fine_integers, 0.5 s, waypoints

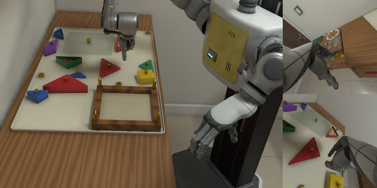R 400 -308 99, -2 0 -100, -44 -90 0, 7, tips 16 34 133, 17 67 134, 7 47 79, -11 44 70. L 472 423 234, 0 0 -100, -100 0 0, 104, tips 9 10 133, 25 -112 135, 6 -113 135, -11 -113 131. Base. Camera 943 894 810, -39 -72 -57, -90 43 6
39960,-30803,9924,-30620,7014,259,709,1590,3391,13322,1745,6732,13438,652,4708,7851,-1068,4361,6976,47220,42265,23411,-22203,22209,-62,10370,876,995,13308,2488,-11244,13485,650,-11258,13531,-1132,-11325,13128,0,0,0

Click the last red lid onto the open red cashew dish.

44693,-36853,6525,-30589,7230,59,1302,1552,3077,13360,1584,7045,13497,651,4697,8035,-1065,4328,7201,47223,42257,23402,-22199,22201,-38,10370,876,995,13308,2488,-11244,13485,650,-11258,13531,-1132,-11325,13128,-8,-5,0
